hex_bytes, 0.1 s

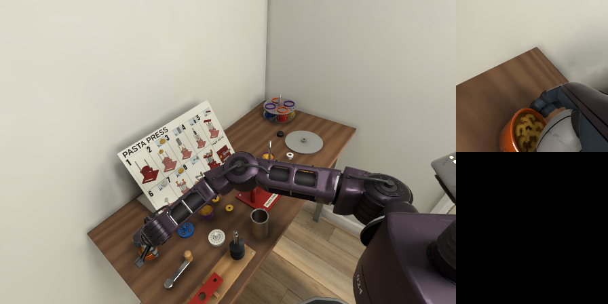R -309 708 367, 0 100 0, -85 0 53, 48, tips 13 8 105, 20 68 105, 5 68 106, -9 33 55, -18 33 50. Base. Camera 739, -5 65 76, 100 8 0

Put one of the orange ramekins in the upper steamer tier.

8008008008008008009F68008197FA7FF7EC7F98007EC7F9800800800800800800800800800
